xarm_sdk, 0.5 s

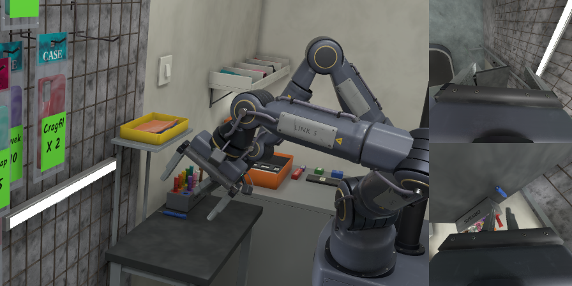R 561 -68 94, 71 6 -71, 29 88 36, 23. L 372 432 290, 50 -2 -87, 86 7 50, 110. Base. Camera -66 1416 713, 36 -89 -28, -91 -40 10
right.set_servo_cartesian([561.1, -67.7, 93.8, 152.9, 37.4, 144.4])
right.set_gripper_position(175)
left.set_servo_cartesian([372.5, 432.3, 290.2, 150.1, 2.8, 93.1])
left.set_gripper_position(850)
base.move(0.0, 0.0, 0.0)

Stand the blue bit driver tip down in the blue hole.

right.set_servo_cartesian([571.6, -56.0, 62.0, 169.0, 43.9, 169.1])
left.set_servo_cartesian([372.4, 432.3, 289.8, 150.0, 2.7, 93.1])
base.move(0.0, -0.1, 0.0)
